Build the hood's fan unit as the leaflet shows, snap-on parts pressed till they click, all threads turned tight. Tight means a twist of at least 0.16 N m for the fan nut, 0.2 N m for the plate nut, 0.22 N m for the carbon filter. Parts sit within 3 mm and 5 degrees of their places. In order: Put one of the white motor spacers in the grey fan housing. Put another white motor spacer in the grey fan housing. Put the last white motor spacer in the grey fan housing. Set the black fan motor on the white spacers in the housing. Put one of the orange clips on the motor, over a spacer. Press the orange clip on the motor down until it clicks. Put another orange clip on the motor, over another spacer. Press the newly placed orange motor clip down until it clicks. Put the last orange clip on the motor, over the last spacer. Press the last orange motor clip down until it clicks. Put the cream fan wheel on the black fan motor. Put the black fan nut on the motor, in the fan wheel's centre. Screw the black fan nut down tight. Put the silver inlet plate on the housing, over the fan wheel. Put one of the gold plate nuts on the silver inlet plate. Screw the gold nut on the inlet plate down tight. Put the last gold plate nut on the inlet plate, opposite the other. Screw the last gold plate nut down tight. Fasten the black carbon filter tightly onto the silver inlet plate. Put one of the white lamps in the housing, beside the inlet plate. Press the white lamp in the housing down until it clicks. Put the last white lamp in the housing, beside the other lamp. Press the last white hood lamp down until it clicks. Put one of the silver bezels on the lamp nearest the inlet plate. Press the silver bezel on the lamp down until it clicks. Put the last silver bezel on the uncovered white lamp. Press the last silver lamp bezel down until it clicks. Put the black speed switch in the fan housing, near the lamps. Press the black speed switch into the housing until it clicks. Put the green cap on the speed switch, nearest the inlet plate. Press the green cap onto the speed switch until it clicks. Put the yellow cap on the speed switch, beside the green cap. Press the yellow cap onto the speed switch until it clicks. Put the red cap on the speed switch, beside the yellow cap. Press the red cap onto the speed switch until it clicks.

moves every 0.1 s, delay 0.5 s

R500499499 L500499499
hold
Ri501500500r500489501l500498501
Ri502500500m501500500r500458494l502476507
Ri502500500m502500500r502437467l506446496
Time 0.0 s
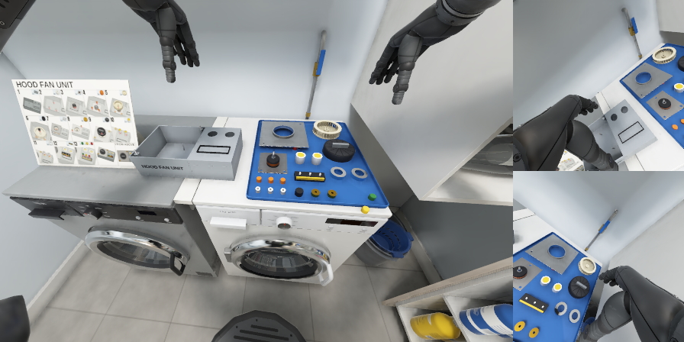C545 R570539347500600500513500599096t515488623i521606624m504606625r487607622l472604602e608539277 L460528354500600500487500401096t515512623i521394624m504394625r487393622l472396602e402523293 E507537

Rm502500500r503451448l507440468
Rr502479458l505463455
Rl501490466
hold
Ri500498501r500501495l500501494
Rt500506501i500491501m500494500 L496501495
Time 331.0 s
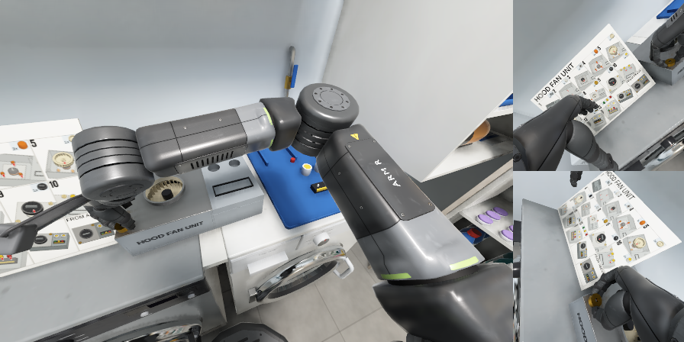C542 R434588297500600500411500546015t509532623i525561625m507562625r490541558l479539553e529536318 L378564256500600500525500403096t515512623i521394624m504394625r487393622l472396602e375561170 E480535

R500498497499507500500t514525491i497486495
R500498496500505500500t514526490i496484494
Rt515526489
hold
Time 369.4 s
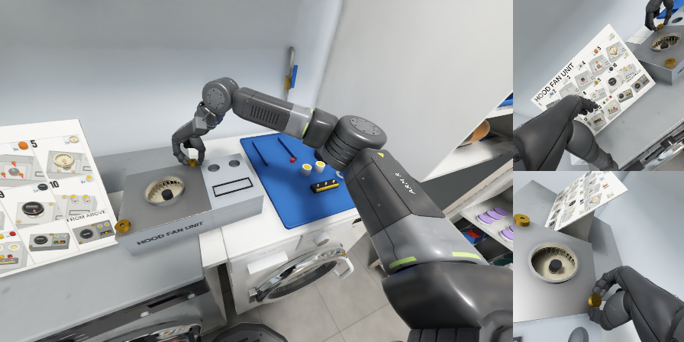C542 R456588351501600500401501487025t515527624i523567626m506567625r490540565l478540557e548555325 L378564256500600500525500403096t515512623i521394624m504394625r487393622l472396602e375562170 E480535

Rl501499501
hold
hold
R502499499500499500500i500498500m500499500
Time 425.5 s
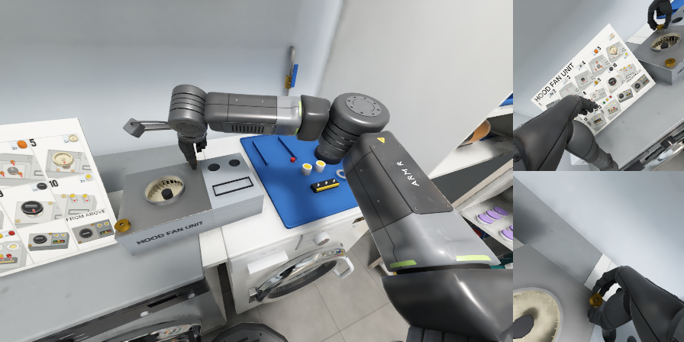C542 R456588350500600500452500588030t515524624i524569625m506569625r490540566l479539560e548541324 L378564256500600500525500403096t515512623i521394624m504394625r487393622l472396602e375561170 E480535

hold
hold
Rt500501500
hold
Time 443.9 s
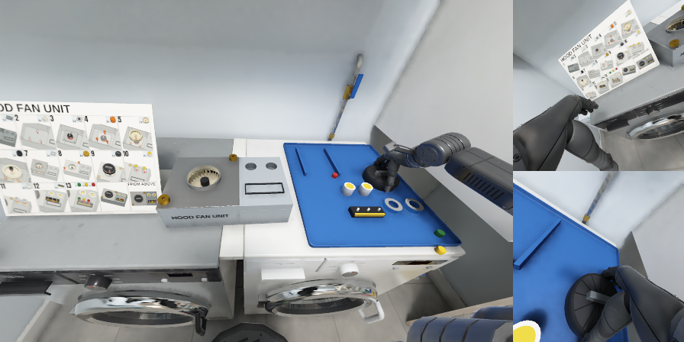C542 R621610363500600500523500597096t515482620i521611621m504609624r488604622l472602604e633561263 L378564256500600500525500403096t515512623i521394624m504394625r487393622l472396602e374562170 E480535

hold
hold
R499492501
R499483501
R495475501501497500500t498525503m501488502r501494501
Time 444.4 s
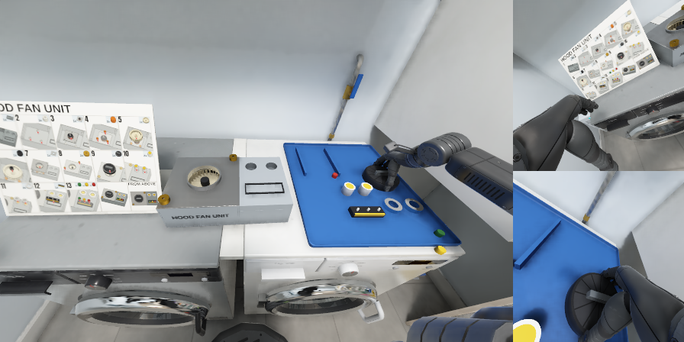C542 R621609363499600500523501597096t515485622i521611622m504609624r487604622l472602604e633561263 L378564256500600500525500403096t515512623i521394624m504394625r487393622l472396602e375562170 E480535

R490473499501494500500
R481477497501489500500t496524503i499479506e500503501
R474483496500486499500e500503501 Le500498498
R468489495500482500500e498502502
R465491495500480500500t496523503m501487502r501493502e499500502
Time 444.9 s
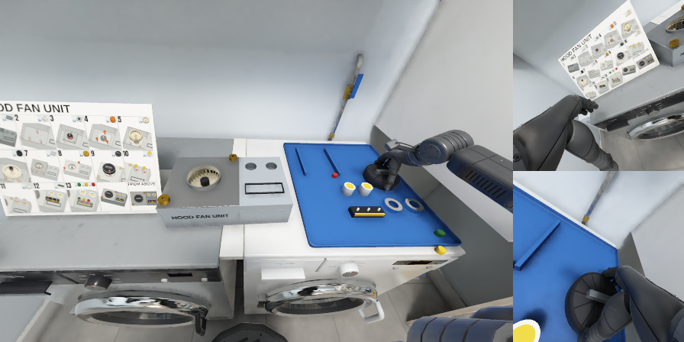C542 R621606363500600500523500597096t517486622i521612621m503610623r487605621l472602604e633561263 L378564256500600500525500403096t515512623i521394624m504394625r487393622l472396602e374562170 E480535

R464494494500479500500
R463493494500479500500
R464493495500479500500
R464493494500479500500t495522503r501494501
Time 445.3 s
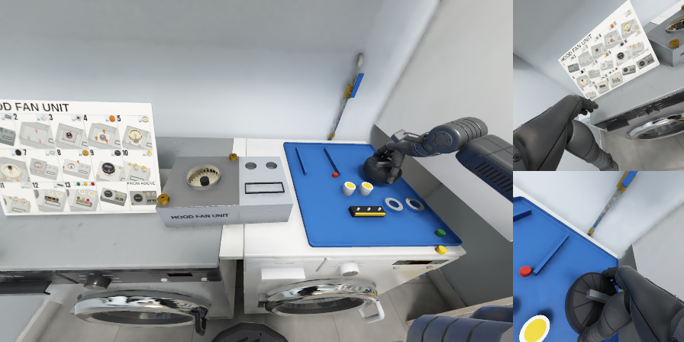C542 R614598362500600500508500600096t516486622i521612621m504611624r487605621l472602604e633561263 L378564256500600500525500403096t515512623i521394624m504394625r487393622l472396602e375561169 E480535

R464493494500479500500
R464493494500479500500
R464493494499479501500
R464493494499479501500
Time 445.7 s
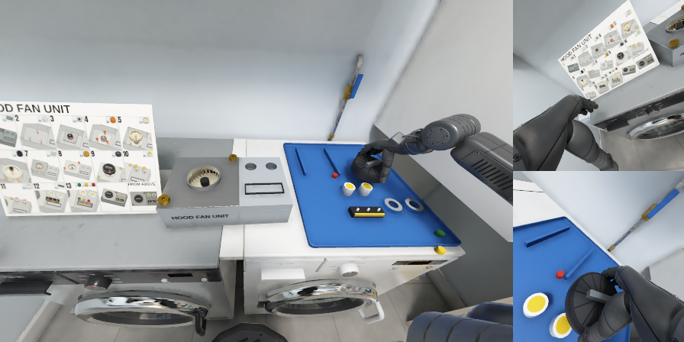C542 R600596360500600500480500598096t516486622i521612621m504611624r487605622l472602604e632561265 L378564256500600500525500403096t515512623i521394624m504394625r487393622l472396602e375561170 E480535

R464493494500479500500
R464493495500479500500
R463493494500479500500
R464493494500479500500t498522503i499479506m501487502r501493502
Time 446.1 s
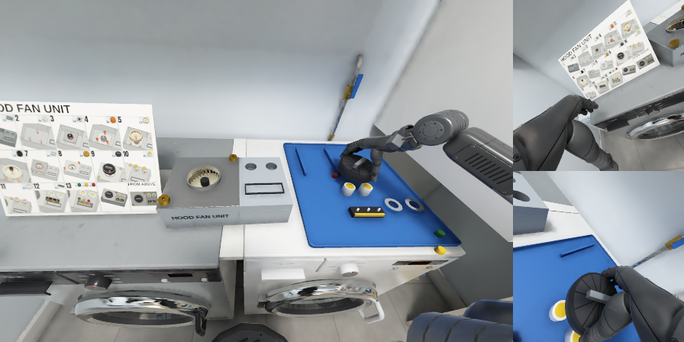C542 R586593357500600501453500588096t514486622i521612621m504610624r488605622l472602604e631560269 L378564256500600500525500403096t515512623i521394624m504394625r487393622l472396602e375561170 E480535

R464493494500479500500
R464493494500479501500
R464493494499479501500e488490523
R464493494499479500500e486488523 Le499502501
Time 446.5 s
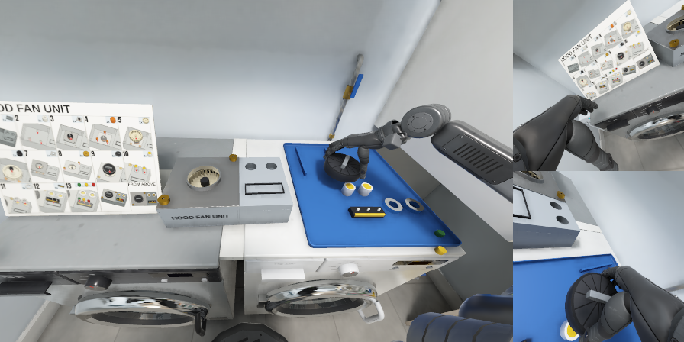C542 R572591355500600500430500571096t514485622i521612621m504610624r488605622l472602604e629558276 L378564256500600500525500403096t515512623i521394624m504394625r487393622l472396602e375561170 E480535

R464492494500480500500e485488524
R464493494500480500500t498520503i499478506r501494501e483490524
R464493494500479501500e482491524
R464493494500479500500e480490525
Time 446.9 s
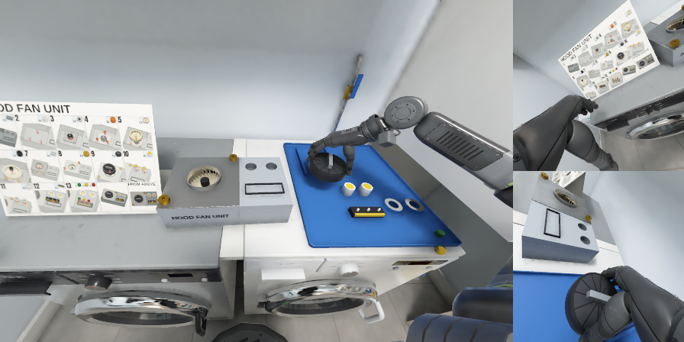C542 R559589353500600500413500549096t514486622i521612622m504610624r488605622l472602604e625555284 L378564256500600500525500403096t515512623i521394624m504394625r487393622l472396602e375561169 E480535

R465494493500479500500
R464493494500479500500
R464492494500479501500
R464493494499479500500
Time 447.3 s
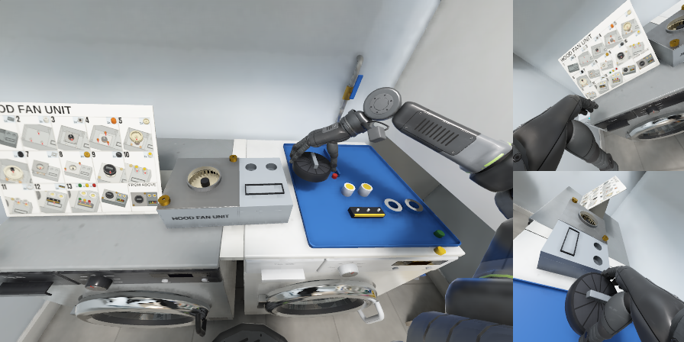C542 R543586350500600500402500519096t514485622i521612622m504610624r488605622l472602604e618551293 L378565256500600500525500403096t515512623i521394624m504394625r487393622l472396602e375562170 E480535

R465493493500480500500
R465493493500479500500e468493523
R466493493500479501500t498519503i498478506m501486502r500493502e467492521 Le500499498
R465492493500479500500e463492521
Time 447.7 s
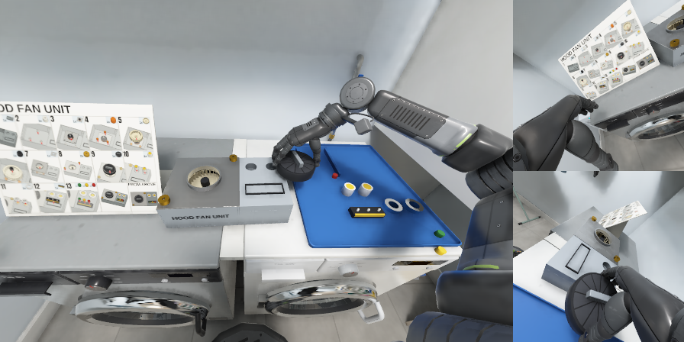C542 R531584348500600500400500494096t515485622i522612622m504610624r488605622l472602604e609548303 L378564256500600500525500403096t515512623i521394624m504394625r487393622l472396602e375562170 E480535

R465492493500480500500e461495520
R464493493500479500500e458496519
R464493494500479500500e457495516
R465494494500479500500e454496515
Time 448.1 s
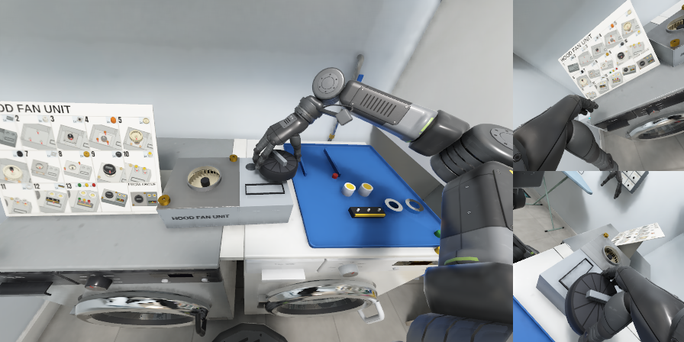C542 R517581345500600499406500467096t515485622i522612622m504610624r488605622l472602604e597545312 L378564256500600500525500403096t515512623i521394624m504394625r487393622l472396602e375562170 E480535

R465493493500479500500e453496512
R466493493500479500500e451497510
R466492493500479500500e450495506
R465493493500479500500e447495503
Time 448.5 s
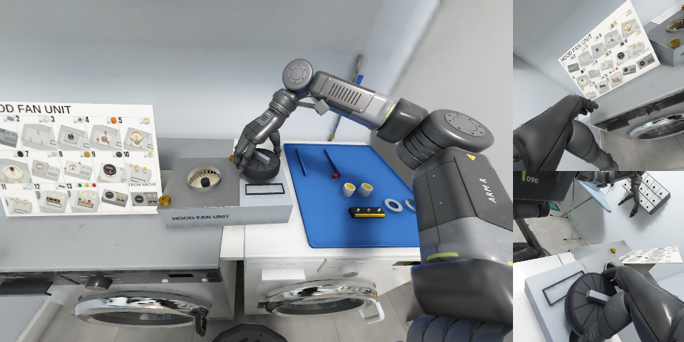C542 R503579343500600499419500442096t515485622i521611622m504610624r487604622l472602604e581543320 L378565256500600500525500403096t515512623i521394624m504394625r487393622l472396602e375562170 E480535

R465492493500479500500e444495500
R465493493500479500500e443498496
R467494493500480500500e444497492
R470497493500482500500
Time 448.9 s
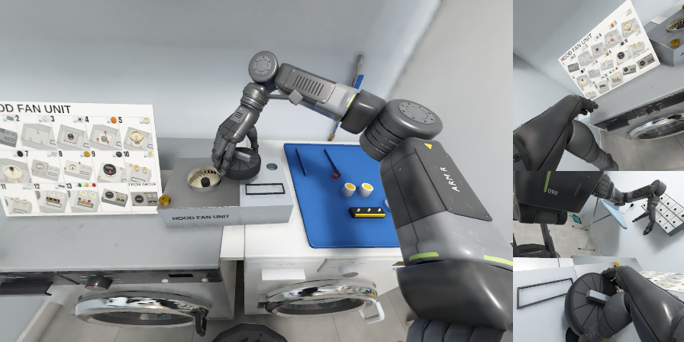C542 R489577341501600499438500421096t515485622i521611622m504610624r487604622l472602604e562542323 L378564256500600500525500403096t515512623i521394624m504394625r487393622l472396602e375562170 E480535

R476503494501485500500
R484511496501489500500
R492516498
R498518499500498500500
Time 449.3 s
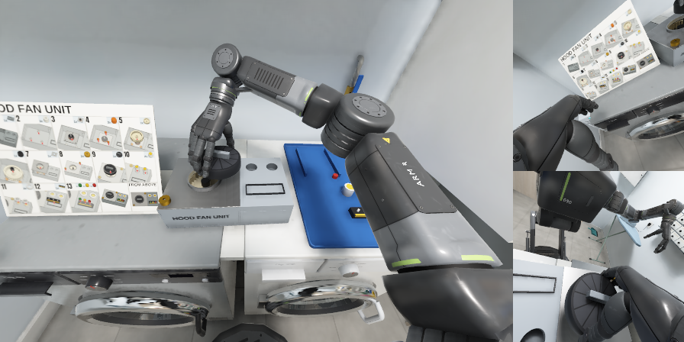C542 R476575339501600499463499407096t515485622i521611622m504610624r487604622l472602604e541541323 L378565256500600500525500403096t515512623i521394624m504394625r487393622l472396602e375562170 E480535

R501515500
R501511500
R501506499
R501503499
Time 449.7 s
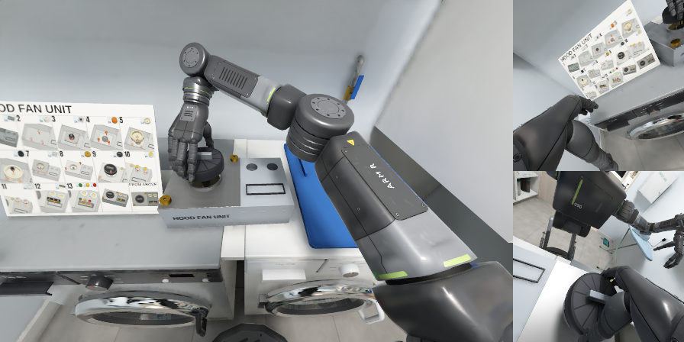C542 R467577337501600499481499402096t515485622i521611622m504610624r487604622l472602604e528542320 L378565256500600500525500403096t515512623i521394624m504394625r487393622l472396602e376562170 E480535

hold
hold
hold
hold
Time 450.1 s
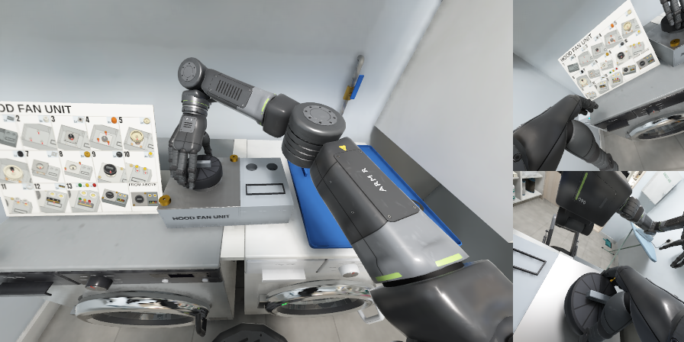C542 R466583337501600499481499402096t515485622i521611622m504610624r487604622l472602604e528545320 L378565256500600500525500403096t515512623i521394624m504394625r487393622l472396602e375562170 E480535

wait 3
R503498498
R504498497
Ri499478506r502494501
hold
hold
